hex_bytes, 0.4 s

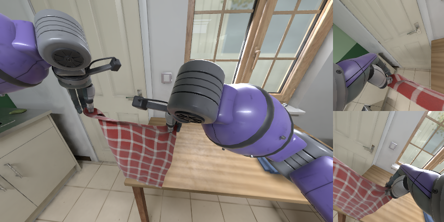R 11 222 292, -15 97 20, 12 -18 98, 0, tips 12 42 124, 21 49 125, 2 49 126, -12 47 122. L -253 171 325, -12 99 4, 62 10 -78, 0, tips 17 -45 122, 21 -58 125, 3 -59 125, -12 -53 122. Base. Head 6 28. Camera 1397, 0 48 88, 100 0 0

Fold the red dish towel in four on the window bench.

8287DE7517E870D79BFFF80080080080080080080080080080080080077A8668CF7E17E46E4FFF800800800800800800800800800800800800800800800800800
